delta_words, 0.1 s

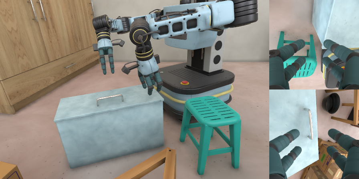R -137 222 754, 9 84 -53, 15 -54 -83, 49, tips 19 -33 131, 19 32 131, -19 32 131, -19 -33 131. L 42 272 630, 14 96 24, -34 -19 92, 31, tips 19 24 131, 19 -24 131, -19 -24 131, -19 24 131. Camera 640, -3 40 91, 100 8 0

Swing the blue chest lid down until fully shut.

done
